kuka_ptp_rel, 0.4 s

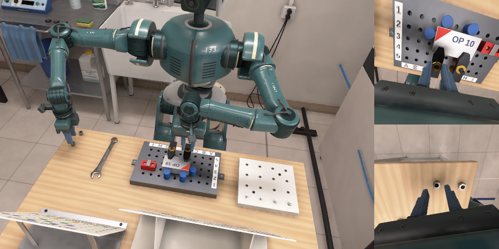R joints 98 91 -115 114 -97 74 -79, 337 -444 28, 1 0 -100, -98 -21 -1, 35. L joints 78 22 -84 116 -99 96 -87, 347 30 86, 0 0 -100, 2 -100 0, 21. Torso joints 420. Base. Camera 1059 107 874, -72 -9 -68, -16 99 5

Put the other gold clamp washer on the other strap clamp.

L: PTP_REL {A1 -0.88, A2 0.03, A3 -0.92, A4 -0.25, A5 -1.29, A6 -0.84, A7 -0.21}
L: GRIP(0.3)
